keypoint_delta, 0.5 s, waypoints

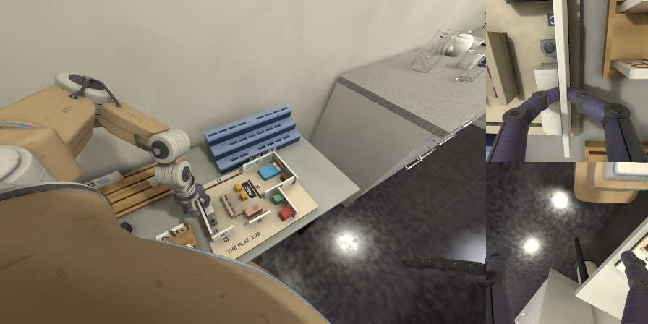R 391 381 12, 0 100 0, -88 0 48, 126, tips 0 -74 146, 0 74 147. L -157 585 244, 8 100 1, -87 7 -49, 1, tips 0 6 145, 0 -12 146. Base. Head 29 52. Camera 661, 0 79 62, 100 0 0

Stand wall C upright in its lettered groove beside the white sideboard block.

R500500500t500500500i500500500 L502507495501500509493500504t500476484i500539474 B500500500 E499500
